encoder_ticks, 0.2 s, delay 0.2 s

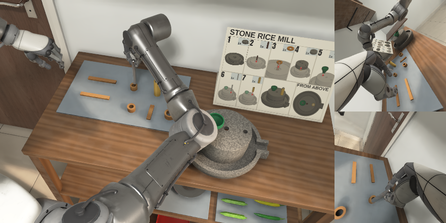R joints 67 32 -42 82 72 -73 -6, 758 -47 158, 1 0 -100, 51 86 0, 0, tips 17 39 134, 22 62 135, 7 47 76, -11 44 67. L joints 76 80 -69 126 100 -34 -20, 593 173 218, 26 -16 -95, -21 95 -22, 18, tips 15 -26 134, 17 -75 135, 7 -47 80, -11 -44 72. Torso joints 642. Camera -24 -406 934, 60 17 -78, 31 -95 2
2808,2407,1569,2983,2867,1212,1977,0,17,39,134,22,62,135,7,47,76,-11,44,67,2909,2957,1258,3481,3191,1662,1818,18,15,-26,134,17,-75,135,7,-47,80,-11,-44,72,642

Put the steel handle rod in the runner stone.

2788,2534,1628,3087,2953,1153,1972,0,20,64,124,22,39,124,7,47,71,-11,45,63,2908,2957,1257,3481,3190,1663,1818,19,14,-26,134,16,-76,136,7,-47,81,-11,-44,72,642
